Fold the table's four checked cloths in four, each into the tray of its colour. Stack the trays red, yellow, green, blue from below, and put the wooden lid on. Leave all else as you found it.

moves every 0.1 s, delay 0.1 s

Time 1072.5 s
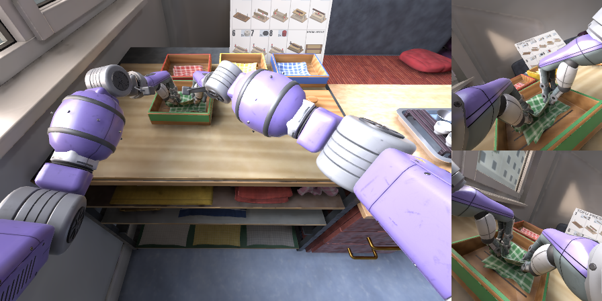C550 R478595383469592524482469594000t514544624i522553626m502550625r487547622e550558295 L461595384532592523479531407000t514461625i521449626m503451627r487453622e428578280 E500550

R500493500501500500500 L500493500
R500488501502500500500e504493503 L499488501501500500500
R500486502502500500500 L499486502502500499500
R500485503502500500500 L499485503502500499500
R500486504502500501500 L499485504502500499500
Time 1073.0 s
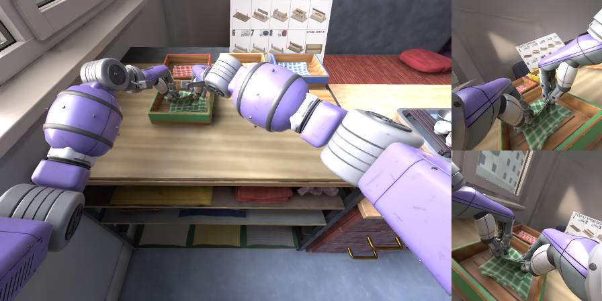C550 R478591384469591526482467593000t514544624i522553626m502550625r487547622e552555296 L461591384532591525479532408000t514461625i521449626m503451627r487453622e428577280 E500550

R500486505503500501500 L500486506503500499500
R501487506503501502500 L500487507503499499500
R501487508503501502500 L500488508503499498500
R501488510503501502500 L500487510504499498500
R501489511503501502500 L501489511504499498500
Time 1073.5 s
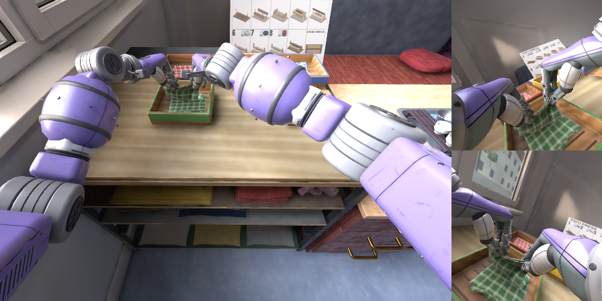C550 R478584387467589531484463591000t514544624i522553626m502550625r487547622e552553297 L461584387534589529480537409000t514461625i521449626m503451627r487453622e428575283 E500550

R502490512504501502500 L501490511504499498500
R502490512505500502500 L501490511505499498500
R501491512507500502500 L500491512506499497500
R501492512508501503500 L501492512507500497500
R501493512508500503500 L501493513508500497500
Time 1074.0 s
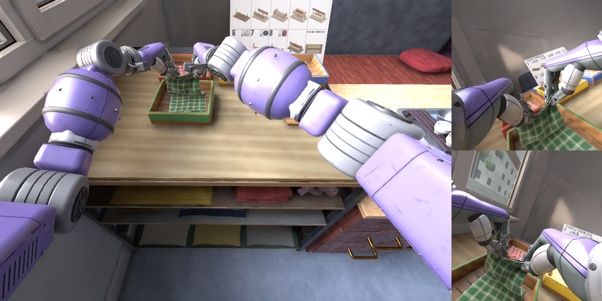C550 R478579393464585538486455588000t514544624i521553626m502550625r487547622e550552297 L462579393537585537484545412000t514461625i521450626m503451627r487453622e431572285 E500550

R502494513508500503500 L500494513509500497500
R501496514509500503500 L500496513509500497500
R501500515509500503500 L501499514509500497500
R502503515510500503500 L501503515509501497500
R502505513509500503500 L501506513508501498500
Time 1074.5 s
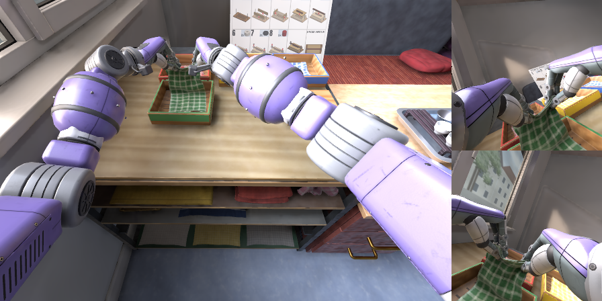C550 R479576401459576551489440579000t514543624i521552626m502550625r487547622e546554297 L463576402542576550486560421000t514461625i521450626m503451626r487453622e433571287 E500550

R501508510507499502500i496471485 L500507511507500498500
R500509507 L500509507505500499500
R500509504502500500500 L499509504
L500506501
hold
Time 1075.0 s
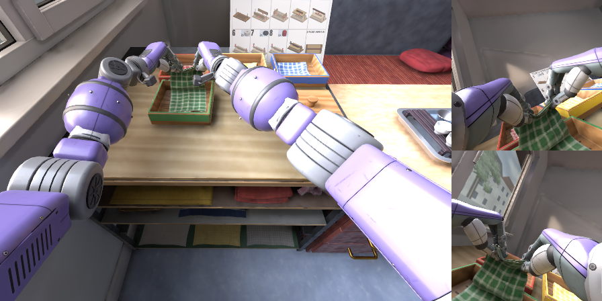C550 R479579405457570557489433574000t515543624i522552626m502550625r487547622e539556296 L463579406545570556487567427000t514461625i521450626m503451626r487453622e437569289 E500550

hold
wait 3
R500501500
hold
hold
hold
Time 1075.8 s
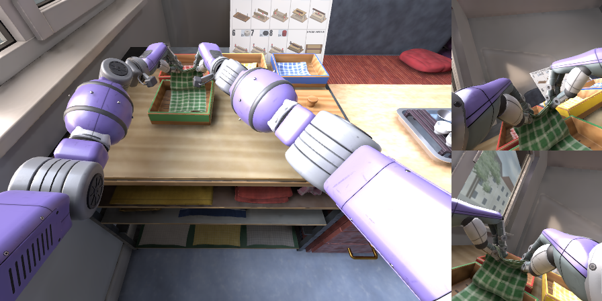C550 R479580406458570557490433574000t515543624i522552626m502550625r487547622e538556295 L463580406544570556487567427000t514461625i521450626m503451626r487453622e437570289 E500550

R500498497499500500500e508497502 L500499498499499500500
R499497494497500500500 L500497495497499500500
R500495492495500499500 L500496490494499501500
R499497489492499498500 L500497488492499502500
R499498487491499497500 L500498487492499503500
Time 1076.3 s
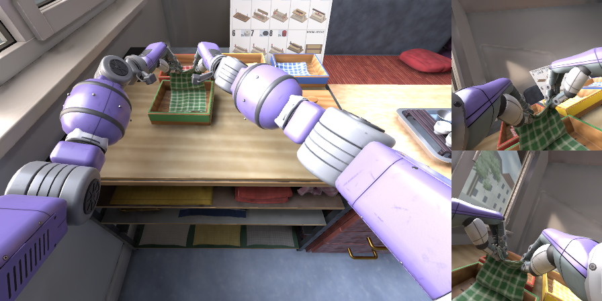C550 R479579403458573554489437577000t515543624i522552626m502550625r487547622e542555296 L463579403543574552487562423000t514461625i521450626m503451626r487453622e435571288 E500550

R499500487491499497500 L500499487492499503500
R499501487491499497500 L500500486491499502500
R499502487492498497500 L499501487492498502500e491502496
R499503488492498497500 L500504487492498503500
R499504488492498497500e507488503 L499505487492498503500
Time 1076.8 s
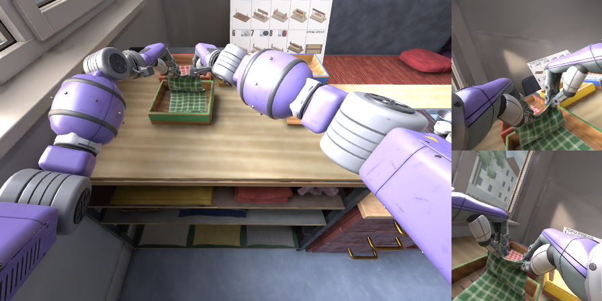C550 R479580396461583541484450585000t515543624i522552626m502550625r487547622e550549298 L462579396538582542487550414000t514461625i521450626m503451627r487453622e431573285 E500550

R499505489493498497500 L499505487492499502500
R499505489494498497500 L499505488493499502500
R498506489495498498500 L499506488495500502500
R499507489496498498500 L499508489497500502500
R499510489497498498500 L500510489497500502500
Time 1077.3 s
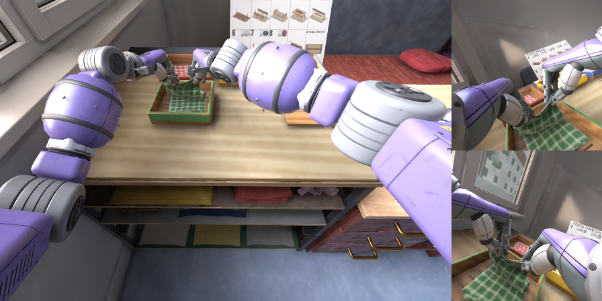C550 R478583390464588530480461590000t515544624i522552626m502550625r487547622e552546299 L461582389534588533487539409000t514460625i521449626m503451627r487453622e429575283 E500550

R499510491497498498500 L500509490497500502500
R499510492497498498500 L500510491497500502500
R499510492498498498500 L500511492497500502500
R500512493498499498500 L500511493
R500512494498499499500 L500512493498500500500
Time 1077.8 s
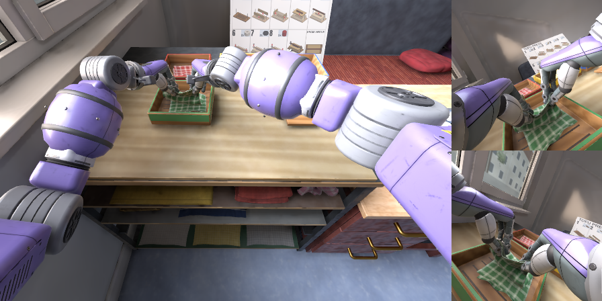C550 R478587385466590525475465590000t515544624i522553626m502550625r487547622e554547299 L461587384531591529486535407000t514460625i522449626m503451627r487453622e427578280 E500550

R500513495498499499500 L499513494498499500500
R500513495498500500500 L499513495498499500500
R500511497498500500500 L500512497
R500508498 L500508498499500500500
R500505499 L500505499
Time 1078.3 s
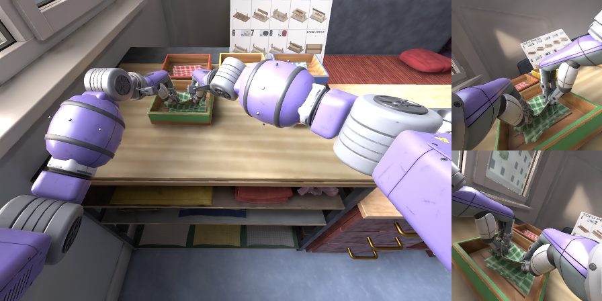C550 R478594382467592522474469591000t515544624i522553626m502550625r487547622e554550298 L461594381530591527487532406000t514460625i522449626m503451627r487453622e427581277 E500550

hold
hold
hold
R500497500 L500497500
R500493501501500500500 L500493501
R500489502e502492502 L500489502501500501500
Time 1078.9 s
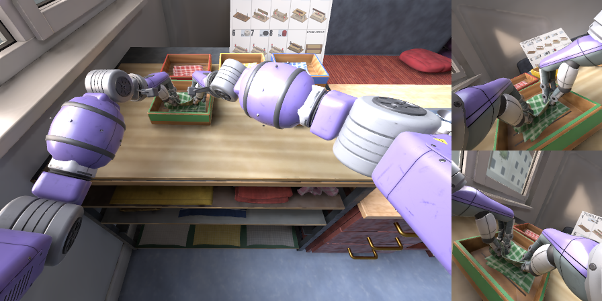C550 R477595382467592522474469591000t515544624i522553626m502550625r487547622e554550298 L461595381530592526487531406000t514460625i522449626m503451627r487453622e427581277 E500550

R500487503502501500500e501491502 L500487503502500501500
R501486504 L500486504
R501486504502501500500 L500486504502501500500
R501487506502501501500 L500487505502501499500
R500488506502501502500 L499488506503500499500
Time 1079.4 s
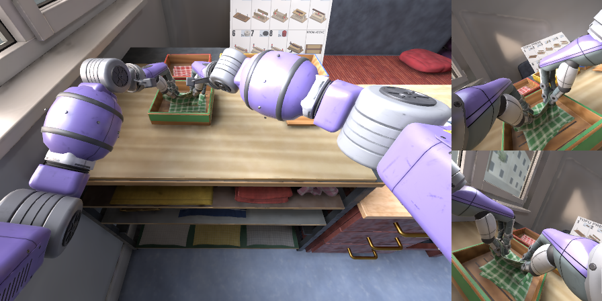C550 R478588384467591525475466591000t515544624i522553626m502550625r487547622e555547299 L461588383530591528486533407000t514460625i522449626m503451627r487453622e427579279 E500550

R500488507503502502500 L500488508503500498500
R501488508503502502500 L501489509503500498500
R501489510503502502500 L501489510503500498500
R501490511503502502500 L501489511504500499500
R501490510504502502500 L501490511504500499500
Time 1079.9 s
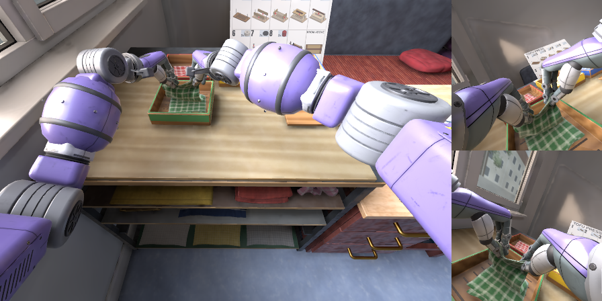C550 R478582389464588531479461589000t515544624i522552626m502550625r487547622e554546299 L462582388533588533487539409000t514460625i522449626m503451627r487453622e428576281 E500550

R501491510504502502500 L501491511504500498500
R501492511505501502500 L500492512505501498500
R501493512507501503500 L500493512507501498500
R501493512508501503500 L500493512508501498500
R501494512507501503500 L501494512508500497500
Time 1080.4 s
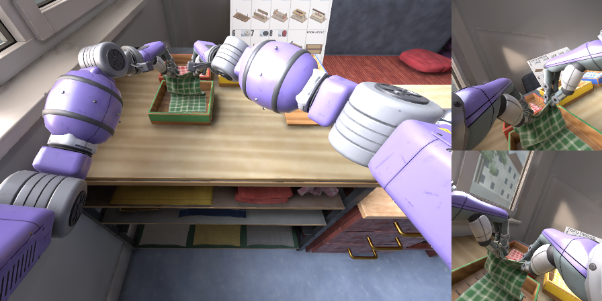C550 R478577395461583540483451586000t515544624i522552626m502550625r487547622e552546299 L462577394536584541487548413000t514460625i521449626m503451627r487453622e430573284 E500550

R501495512508501503500 L501496513508501497500
R502498513508501503500 L501498513508501498500
R502501514508500503500 L500501514508501498500
R501503514508500503500 L500503515508501498500
R501506512507500502500 L500506513507501498500
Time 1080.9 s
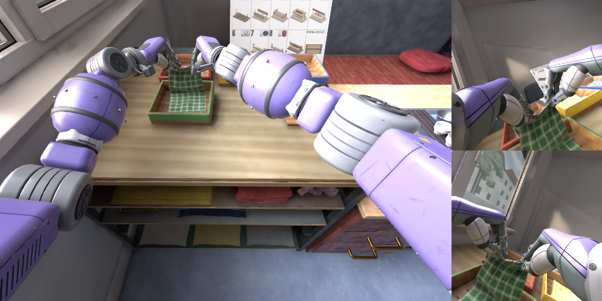C550 R479575402458575551486439578000t515543624i522552626m502550625r487547622e547550298 L463576401541575552488560421000t514460625i521450626m503451627r487453622e432572286 E500550

R500509509506500502500 L500508510506501498500
R500512506504500501500 L500511506504500499500
R500514503501500500500 L500513503
R500511499498500499500 L500514498498499502500
R499510495495500498500 L500512493495499503500
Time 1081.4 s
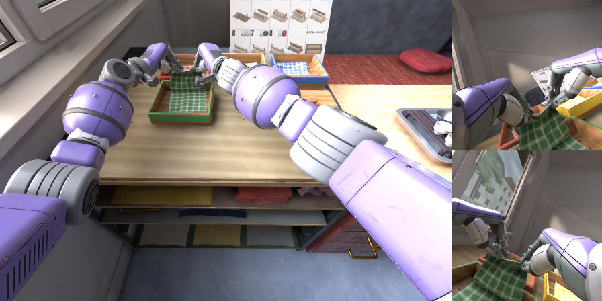C550 R479581405457571555487434574000t515543624i522552626m503550625r487547622e539554296 L463581405542571557489566426000t514460625i521450626m503451627r487453622e435571288 E500550

R500509491494499497500e514492505 L500509490493499503500
R499510489493499496500 L500509488493498502500
R500510490493499496500 L499509488493498502500
R499509490493499497500 L499509489493499503500
R499509490493499497500 L499509490493499503500
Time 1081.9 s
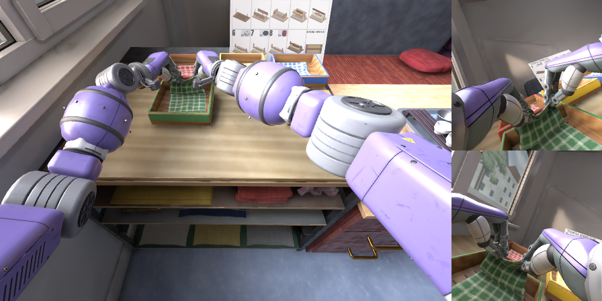C550 R479585401460578547483443580000t515543624i522552626m502550625r487547622e544550298 L462585400538578550488557419000t514460625i521450626m503451627r487453622e433574285 E500550

R499509490493498497500 L500509490493499502500
R499507492494499497500 L500507492494499502500
R500505494496499498500 L499505494495499502500
R499503497498499499500
hold
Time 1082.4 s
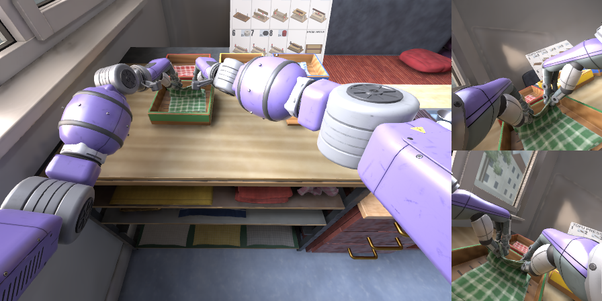C550 R478590396462585538479452585000t515544624i522552626m502550625r487547622e546546299 L462590395533585541488547413000t514460625i521449626m503451627r487453622e432576283 E500550

R500500500 L500500500
hold
R500500499499500500500 L500500499
R500501498 L500501498499500500500
R500502497498500499500 L500503497498500500500
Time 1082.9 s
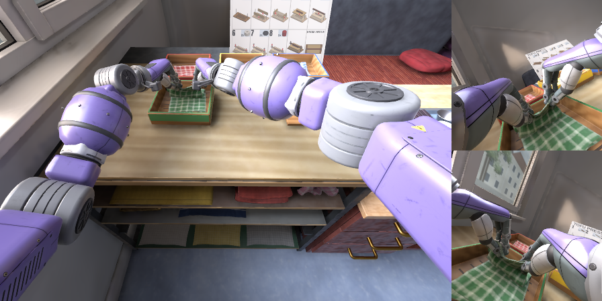C550 R478590396462585537479453586000t515544624i522552626m502550625r487547622e546546299 L462590395533585541488547412000t514460625i521449626m503451627r487453622e432576283 E500550

R500504495497500498500 L500505495497500501500
R499505493496499498500 L500506493496500501500
R499506492495499498500 L499506491495500501500
R500505492495499498500 L500506491495500501500
R500505491496499498500 L500505491496500501500
